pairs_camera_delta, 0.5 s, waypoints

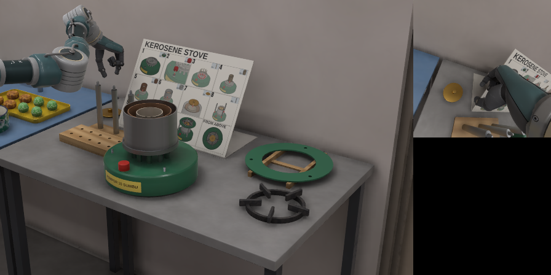R -314 -215 2140, 1 90 43, 81 -26 53, 17, tips 15 25 125, 16 69 126, 6 43 75, -10 40 66, -22 39 60. Base. Camera 840, 1 -91 -40

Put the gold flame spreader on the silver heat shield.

position x=-13 y=+80 z=+83 rotation rx=-1.7 ry=+2.4 rz=+2.5 thumb thumb_x=+0 thumb_y=+1 thumb_z=-1 index index_x=+0 index_y=+0 index_z=+0 middle middle_x=+0 middle_y=+1 middle_z=+0 ring ring_x=+0 ring_y=+0 ring_z=+0 little little_x=+0 little_y=+0 little_z=+1
